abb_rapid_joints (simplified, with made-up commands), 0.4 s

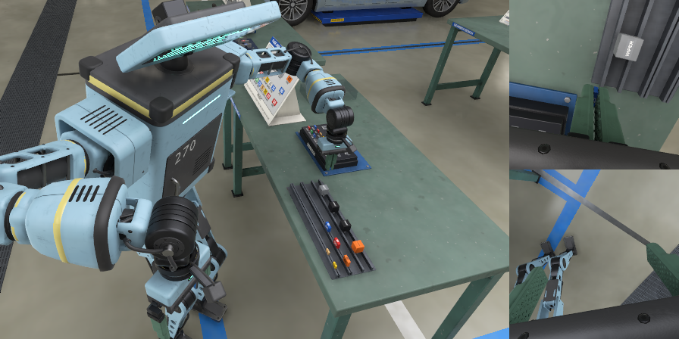R joints -2 114 20 114 112 -83 30, 372 -425 332, 0 0 -100, 0 -100 0, 110. L joints 89 71 -94 110 79 -74 -6, 402 389 101, 0 -1 -100, -72 -69 0, 4. Torso joints 491. Base. Camera 633 -694 952, -34 69 -64, 88 47 4
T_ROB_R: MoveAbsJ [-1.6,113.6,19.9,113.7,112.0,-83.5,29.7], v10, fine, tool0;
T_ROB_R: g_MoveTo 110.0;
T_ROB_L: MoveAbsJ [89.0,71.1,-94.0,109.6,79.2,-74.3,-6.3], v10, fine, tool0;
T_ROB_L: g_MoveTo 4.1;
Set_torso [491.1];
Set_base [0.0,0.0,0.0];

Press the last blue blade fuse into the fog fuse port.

T_ROB_R: MoveAbsJ [-1.7,113.7,19.9,113.7,112.0,-83.5,29.7], v10, fine, tool0;
T_ROB_L: MoveAbsJ [86.4,82.4,-92.5,105.5,82.0,-71.8,-21.5], v300, fine, tool0;
T_ROB_L: g_MoveTo 0.1;
Set_base [-0.1,0.0,0.0];
